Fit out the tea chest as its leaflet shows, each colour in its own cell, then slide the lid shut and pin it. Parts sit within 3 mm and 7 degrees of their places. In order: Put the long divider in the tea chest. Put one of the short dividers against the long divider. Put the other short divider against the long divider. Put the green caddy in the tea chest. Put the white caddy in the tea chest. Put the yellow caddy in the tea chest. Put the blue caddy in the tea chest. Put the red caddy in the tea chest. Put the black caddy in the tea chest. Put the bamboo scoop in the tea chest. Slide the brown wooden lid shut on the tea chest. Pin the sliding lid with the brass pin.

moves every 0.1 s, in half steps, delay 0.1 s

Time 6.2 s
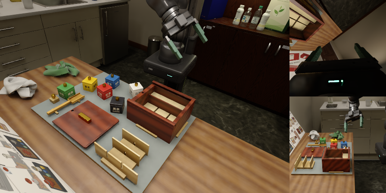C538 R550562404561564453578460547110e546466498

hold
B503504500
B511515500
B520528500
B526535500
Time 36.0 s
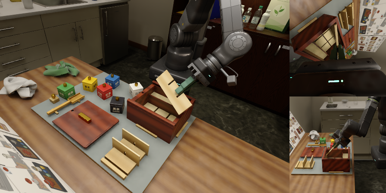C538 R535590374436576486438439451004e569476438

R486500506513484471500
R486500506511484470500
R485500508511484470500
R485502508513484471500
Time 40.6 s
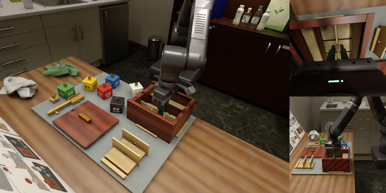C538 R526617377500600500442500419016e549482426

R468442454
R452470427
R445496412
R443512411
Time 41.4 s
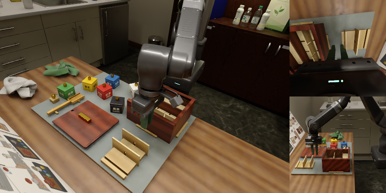C538 R508609348500600501442501419016e540493413

R488512485
hold
R501500503
hold
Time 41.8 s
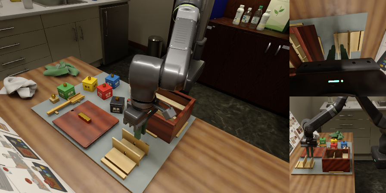C538 R505612343500600500442500419016e538497409

hold
hold
R501498503
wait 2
R501510503
R501524503
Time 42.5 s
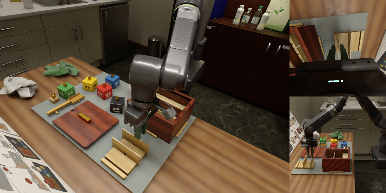C538 R505613343500600500442500419016e538497409

R501534503
R501534503
R501530503
R499522502
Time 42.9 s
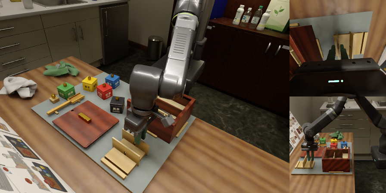C538 R505620343500600500442500419016e537500406

R499510502
R501502503
hold
hold
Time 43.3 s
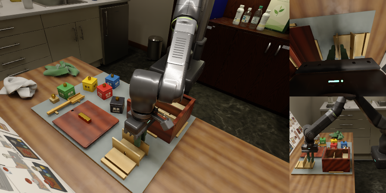C538 R505623343500600500442500419016e537501404

R499498502500498500484
hold
hold
hold
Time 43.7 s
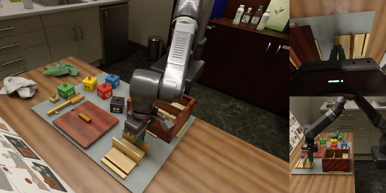C538 R505622343500600500442500418004e537502404

hold
hold
R501476503
R501448503500502500500
R505420507500508500500
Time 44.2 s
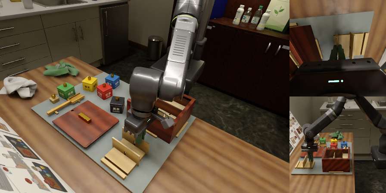C538 R505619343500600500442500418004e537501405

R509408514500516500500
R512418520500526500500
R516438525500534500500
R518458525501538498500
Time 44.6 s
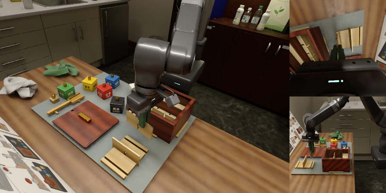C538 R507602346500600500430499428004e540491414

R518468525501538498500
R517474527500538500500
R518478525500538500500
R520484526500536500500
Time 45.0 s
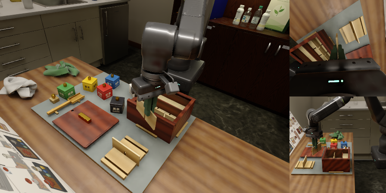C538 R510596351500600500414500449004e543485422

R518486525500536500500
R517488527500536500500
R517490527500538500500
R519492528501538498500
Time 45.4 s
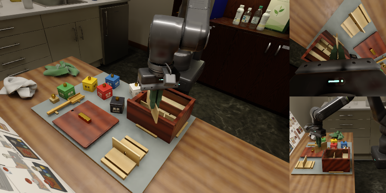C538 R515592357500600500402500478004e545482427

R520494526501536498500
R518496525500536500500
R518498525500538500500
R517498527500538500500
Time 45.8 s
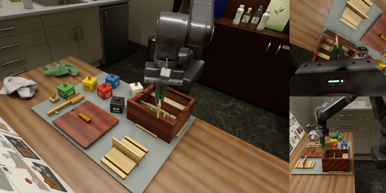C538 R519591362500600500400500507004e547479432

R517500527500536500500
R519500528500536500500
R520502526500536500500
R518506525500536500500
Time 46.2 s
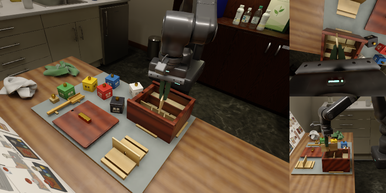C538 R523592368500600500406500535004e549477436

R516508526501536498500
R514510521501528498500
R510510515500518500500
R504506509500510500500
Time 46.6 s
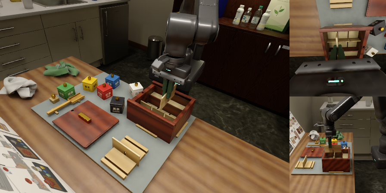C538 R526594372500600500417500556004e551475438

hold
hold
hold
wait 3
R500518500499500502500
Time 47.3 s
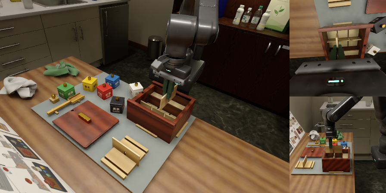C538 R527595373500600500419500558004e551475438

R500540500
R499550497
R497548496
R496540498
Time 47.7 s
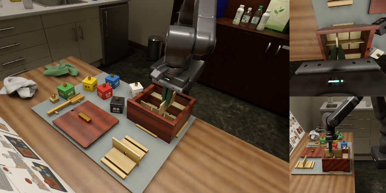C538 R527603372500600500419500558004e550478433

R499530502
R501530503
R501534503
R499538502
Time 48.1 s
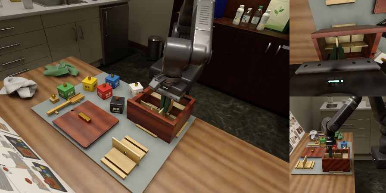C538 R526611372500600500419500558004e549481427

R499536502
R499530502
R501522503
R500516504
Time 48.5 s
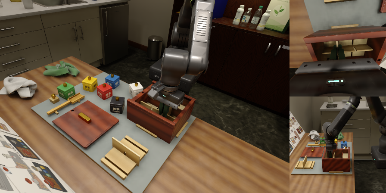C538 R526619372500600500419500558004e549485422

R501514503
R499508502
hold
hold
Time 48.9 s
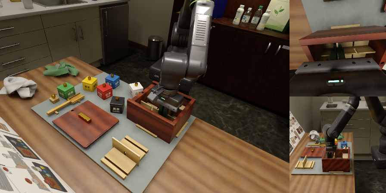C538 R526621372500600500419500558004e548486419

hold
R501500503500500500512
hold
hold
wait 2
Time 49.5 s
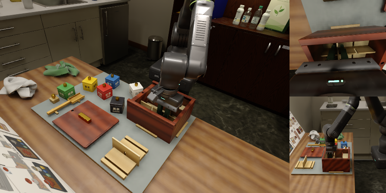C538 R526622372500600500419500558016e548486419

hold
hold
hold
R501474503
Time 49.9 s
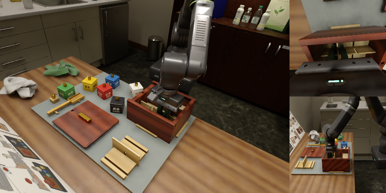C538 R526622372500600500419500558016e548486419

R500450500
R496432495500492500500
R489428490500484500500
R482446479500474500500
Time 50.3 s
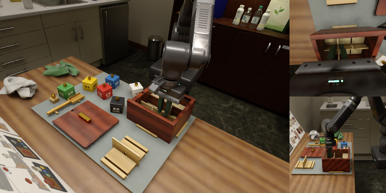C538 R525610371500600500416500554016e549482425

R478470473500466500500
R476486469500464500500
R476490469500462500500
R476494469500462500500
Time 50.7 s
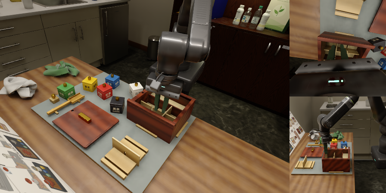C538 R521604364500600500405500532016e547481427

R477498470500462500500
R476500469499464502500
R476500469499464502500
R477502470500462500500
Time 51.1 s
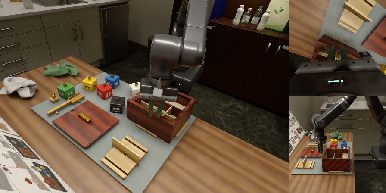C538 R515604357499600500400499504016e545485422

R476502472500462500500
R475504471500464500500
R476504469500464500500
R477506470500462500500
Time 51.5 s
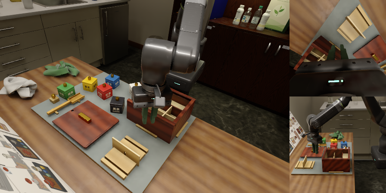C538 R510605350500600500403500475016e542489417

R477506470497462501500
R476508469497464501500
R475510471500464500500
R476510469500462500500
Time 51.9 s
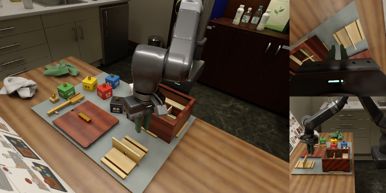C538 R505607343500600500414500449016e539494412

R477510470500462500500
R477512470499464502500
R476514472497466501500
R482514479498472499500
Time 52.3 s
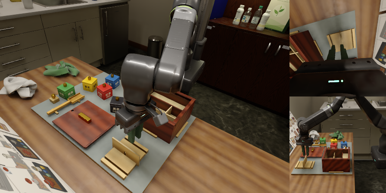C538 R500610336499600500432499426016e536500406

R487512486500480500500
R494508494
hold
hold
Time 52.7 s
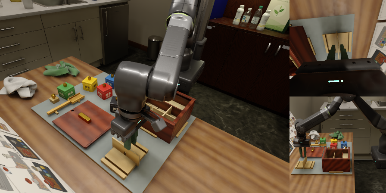C538 R497612333500600500442500419016e534504403

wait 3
R501510503
R501524503
R501534503
R499536502
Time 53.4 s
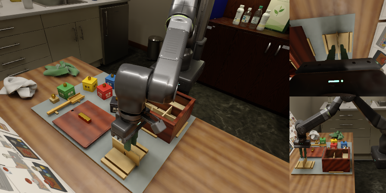C538 R497615333500600500442500419016e534505402

R499530502
R501524503
hold
R501502503
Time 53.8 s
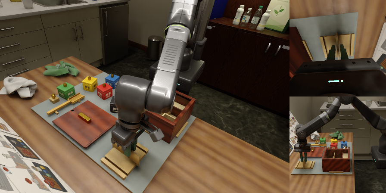C538 R497622333500600500442500419016e533509399

hold
hold
R499498502500500500484
hold
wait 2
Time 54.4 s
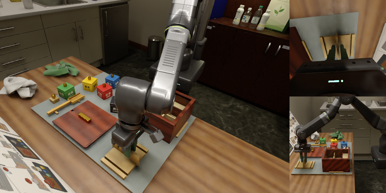C538 R497623333500600500442500419016e533509399

hold
hold
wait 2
R502476501
R501448503
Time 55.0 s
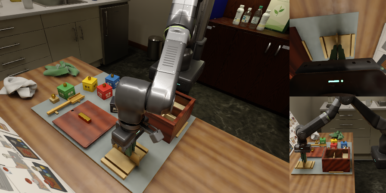C538 R497622333500600500442500419004e533509399

R504422514498508499500
R508412524500520500500
R512422533500530500500
R513442539501534498500
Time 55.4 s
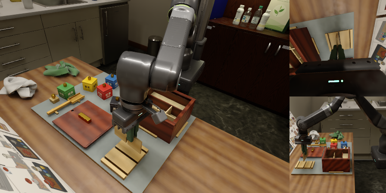C538 R499606336499600499434499425004e535500406

R514458541501536498500
R513466543500538500500
R513472543500538500500
R514478541500536500500
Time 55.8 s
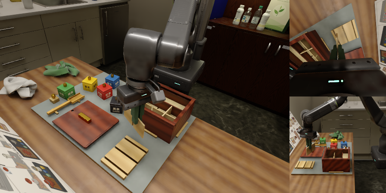C538 R502597345500600499415499447004e538491415

R514482541501536498500
R514482541501536498500
R514484541500538500500
R514488541502538501500
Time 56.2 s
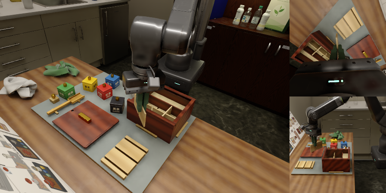C538 R505593354500600499404500472004e540485423

R513490543502536501500
R514492541500536500500
R514492541500536500500
R514494541501536498500
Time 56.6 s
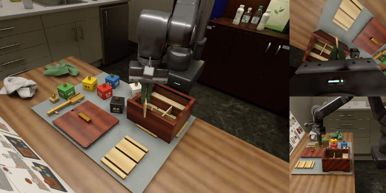C538 R508591363499600500400499501004e542480430

R514496541501538498500
R513498543500538500500
R515500544500536500500
R516502542500536500500
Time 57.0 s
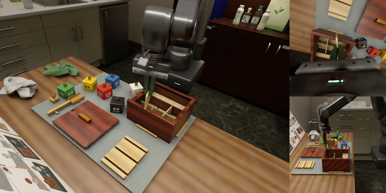C538 R511591372500600500404500529004e544477437

R514504541500536500500
R513508539500534500500
R511514531500526500500
R507518522500518500500
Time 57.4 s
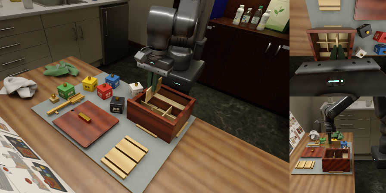C538 R514593380500600500415500553004e546474442

R503512511
hold
R500498500500500500500
hold
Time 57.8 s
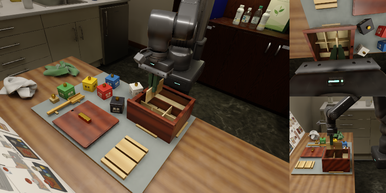C538 R514595382500600500418500558004e546474443

hold
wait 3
R501520503500502500500
R501540503
R498550499
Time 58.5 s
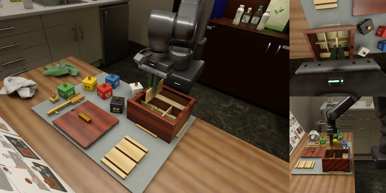C538 R514596382500600500419500558004e546474441

R497548496
R498540499
R499530502500500500500
R501530503
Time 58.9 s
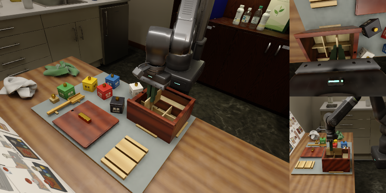C538 R514607381500600500419500558004e544478434

R501536503
R502538501
R501536503
R501528503
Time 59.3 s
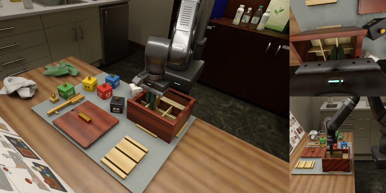C538 R514615381500600501419500559004e542482428

R501522503
R501518503
R499514502
R499508502
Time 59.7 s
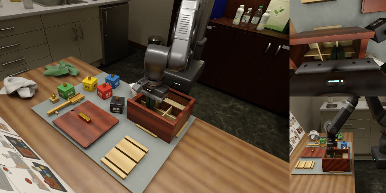C538 R514620381500600500419500558004e541484424

hold
hold
R501500503500500500520
hold
hold
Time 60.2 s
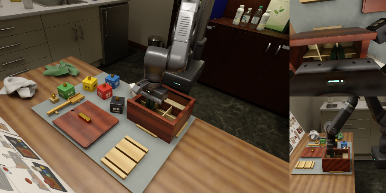C538 R514622381500600500419500558004e541485423

hold
hold
hold
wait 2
R501478503
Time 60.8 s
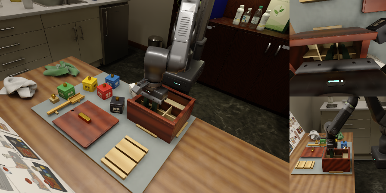C538 R514622381500600500419500558024e541485423

R498456504
R482438509496502503500
R459432514495504504500
R433446524494506508500
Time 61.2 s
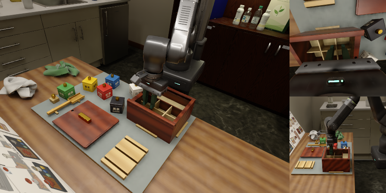C538 R511612382499600499419500559024e542481429

R413466529491508509500
R404480533490508511500
R401486534489508512500
R401490534489508512500
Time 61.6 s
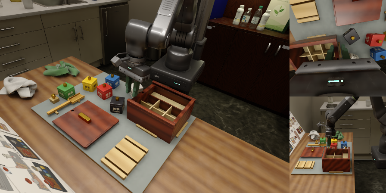C538 R492605388492599492423499564024e537477439

R401494534489510512500
R401496534489510512500
R401498534489508512500
R401500534489508512500
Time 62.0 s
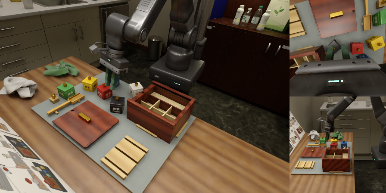C538 R470603395483597485428498569024e529477443

R401502534489510512500
R401502534488510514500
R402504532488508514500
R402504532489508512500
